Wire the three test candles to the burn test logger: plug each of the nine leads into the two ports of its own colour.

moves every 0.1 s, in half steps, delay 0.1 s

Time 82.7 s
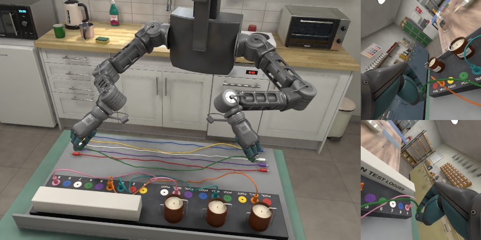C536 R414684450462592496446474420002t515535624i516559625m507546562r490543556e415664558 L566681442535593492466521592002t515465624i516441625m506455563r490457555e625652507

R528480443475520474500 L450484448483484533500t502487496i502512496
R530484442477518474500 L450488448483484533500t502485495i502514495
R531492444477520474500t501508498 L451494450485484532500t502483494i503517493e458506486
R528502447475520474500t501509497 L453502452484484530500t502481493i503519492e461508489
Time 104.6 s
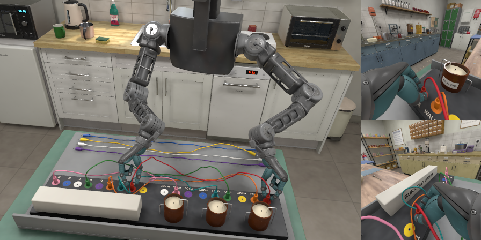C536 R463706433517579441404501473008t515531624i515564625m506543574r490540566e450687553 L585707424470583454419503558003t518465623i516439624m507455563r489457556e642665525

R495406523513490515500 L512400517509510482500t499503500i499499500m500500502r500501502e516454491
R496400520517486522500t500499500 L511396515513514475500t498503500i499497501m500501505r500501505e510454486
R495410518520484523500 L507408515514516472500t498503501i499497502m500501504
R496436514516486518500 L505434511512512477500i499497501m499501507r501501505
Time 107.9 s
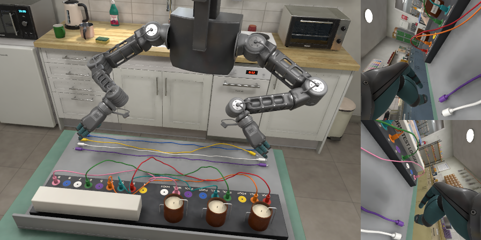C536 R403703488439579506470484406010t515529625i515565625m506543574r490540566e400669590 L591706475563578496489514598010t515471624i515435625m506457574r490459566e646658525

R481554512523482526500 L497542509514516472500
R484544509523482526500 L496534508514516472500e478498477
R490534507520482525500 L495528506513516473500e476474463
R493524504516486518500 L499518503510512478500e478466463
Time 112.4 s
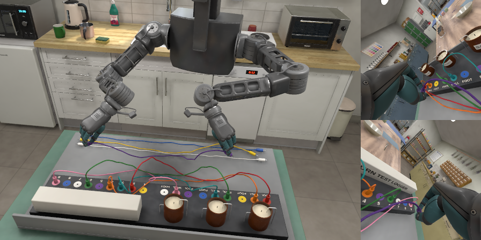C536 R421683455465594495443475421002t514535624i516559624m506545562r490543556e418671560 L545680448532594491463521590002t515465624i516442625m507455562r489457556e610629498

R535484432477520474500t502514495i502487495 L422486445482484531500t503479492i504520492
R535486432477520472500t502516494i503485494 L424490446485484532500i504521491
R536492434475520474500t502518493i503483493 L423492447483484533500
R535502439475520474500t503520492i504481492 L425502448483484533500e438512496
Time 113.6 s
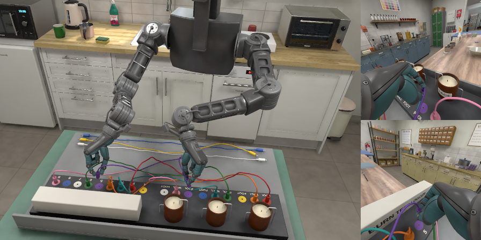C536 R433696432510588454407492465002t515536624i516559625m506545562r490543556e438678550 L512695426476588459423509564000t513463623i521442625m507455562r489457556e587646496

R493520513486512483500t501509498 L507528510489490520500i499508497
R495512506493508490500 L504516505493494513500t501490496
R497508503 L503508501
Lt498491497
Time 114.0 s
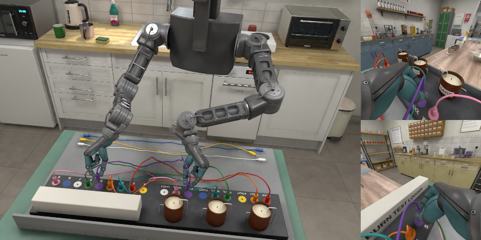C536 R432700434515583446404500473002t515535624i516559625m506545562r490543556e437683555 L513700428468582452419502558002t520465624i516441625m507455562r489457556e592652498

Lt496491497i501509497
Ri502491497
hold
L500500500
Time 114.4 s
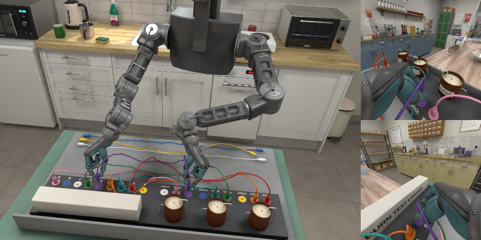C536 R432700434515583446404500473002t515536624i516559625m506545562r490543556e438683556 L513700428468582452419502558002t516465624i516441625m507455562r489457556e592652498

hold
hold
hold
R499512496503500497500 L499512503501500491500
R496524495505500494500 L499522503503500484500
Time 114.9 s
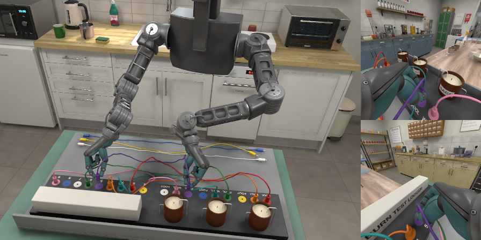C536 R432700434515583446404500473002t515535624i517559625m506545562r490543556e438683556 L513700428468582452419502558002t515465624i516441625m507455562r489457556e592652498

R497526497505500494500 L497524503
R498520501 L499518503
R500516500 L501514502
R500514500 L502510499
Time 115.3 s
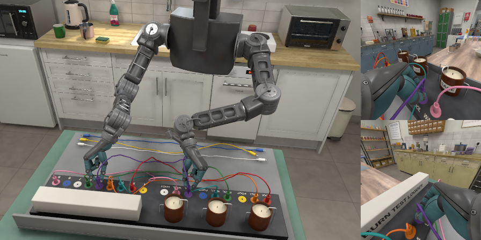C536 R432704433517584448404503473002t515535624i517559625m506545562r490543556e438683555 L513705428474585454419507558002t515465624i516441625m507455562r489457556e589653498

Rt501511496i501490497m500500501 L499506498
Rt501513496i501488496
Rt502515495i502486495
Rt502517494i502483494 Lt501490497i502511496
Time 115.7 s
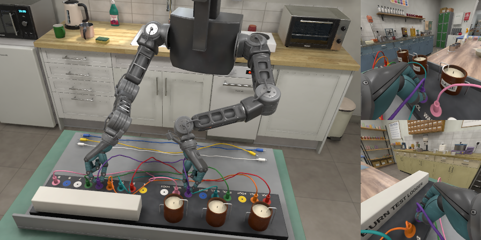C536 R432706433517584448404503473001t515536624i516559625m506545563r490543556e439684555 L513706428473584454419507558002t515465624i516441625m507455562r489457556e589654498

R498504501t503522491i504479491 L501502502t502486496i503514495m500500501
R499508503497500499500t503525489i504476489 L501508502t502481494i503519493
R497512505494500495500t503526489i502476489 L501512504497500499500t502483494i503517494
R497514503 L501516504t501487495i502514495
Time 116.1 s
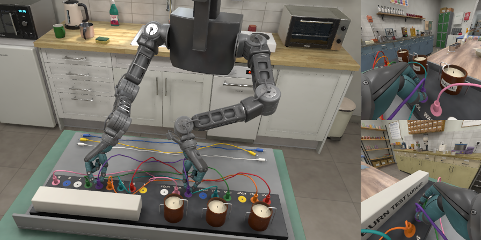C536 R432707433518583447404503473000t514537623i524558625m506545563r490543556e439684556 L513706428473584454419507558001t516464624i516441625m507455563r489457556e589654498

R495520504 L499520504t501484494i503517493
R500522506498500501500 L502520506498500501500t501481493i502520492
R499526511496500501500 L503522510496500501500t502478492i504522491
R500532513496500499500 L504528513496500501500t502476490i505524489
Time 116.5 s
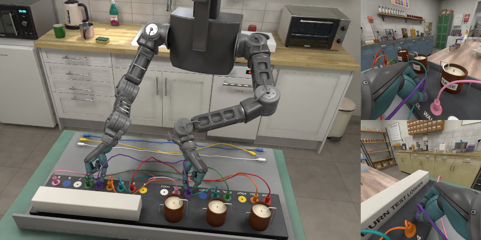C536 R432707433519581444404503473000t512537623i516558625m506545563r490543556e438686557 L513708428473583452419508558001t516464624i516441625m507455563r489457556e589655498

R500534513497500499500 L504530511496500501500t502475490i505525489
R499532511 L503526510
hold
R501524510
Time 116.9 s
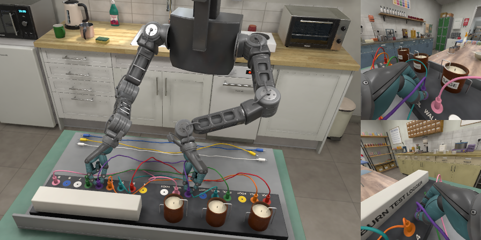C536 R432709434518579441404502473000t515537624i516559625m506545563r490543556e438688560 L514710429472581448419509558000t519462624i516441625m507455563r489457556e590657499

hold
R501522510 Lt499477490i505525489
R502512506502500499500t503522491i504478491 L501510504t499480492i504523491
R502504499500500500500t502521492i503480492 L501502502502500499500t499481492i504521491e495492497
R501500497t503520493i504481493 L500498500t498482493i503520492
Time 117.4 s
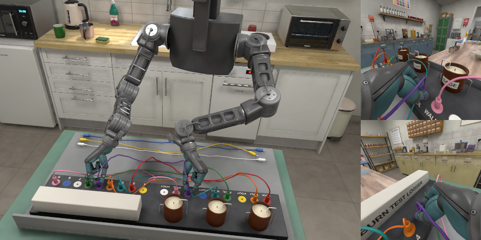C536 R432709434518578441404502472000t514537624i516559625m506545563r490543556e438688560 L514710429472581449419509558000t519462624i517441626m507455563r489457556e590657499

R501496497t503519493 L499496496t498483494
Rt503513495i502487495m500500502r500499502 L497498499t498488496i502515495m500500502r501501502
R501498497t501502499i498496498m500500506r500498506 L498500501498500501500t498499499i501504498m500501504r501501505
Rt501495500i497503499m500497509r500499507 Lt498506500i500497500m500501509r501502509
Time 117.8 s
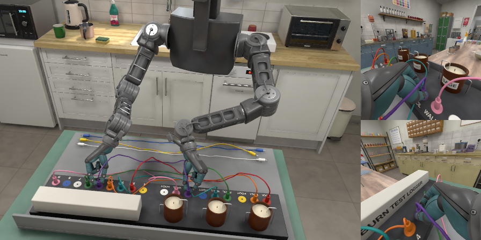C536 R432709434518579441404502473001t514536624i518559626m506545564r490542557e438687559 L513709429472582449419509558000t518463624i516440626m507455564r490458557e589656499

Rt501494501i498504500m500497506r500500507 Lt497507501i499496500m500501505r500502508
Rt502494501i498504500m500500505r500499505 Lt498507501i499497500r500501505
Rt500497500i498503500m500501503 Lt499503500m499500502r500500502
Rt500499500i498503500m500501502 Lr500500501
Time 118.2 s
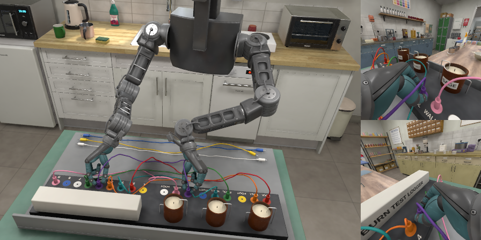C536 R432708433518579441404502473007t515530625i515562625m507543572r490541565e439687559 L513709429472581448419509558009t515470625i515437625m507456570r490460565e589656499

R501498502t500501500m500500501 L499498503t500499500i500501500
R498478507 L502476506i500501500m500500502
R496452514t500499500i499503500e480494504 L505450511501500497500t500501500i500499500
R493420519504494507500 L509420514505504490500m500500502
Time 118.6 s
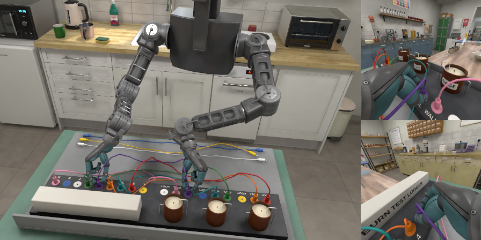C536 R432706434518579441404502473008t515530625i515564625m507543574r490540566e438687559 L514706430472581448419509558008t515470625i515437625m506456573r490460566e590655498

R492402521511488515500 L506404519509508482500e513448488
R494402521517486522500i500499500 L508398518514512477500e508438487
R495412518520484523500 L507410517514514472500e501440489
R498438513516486518500 L506436513514512477500
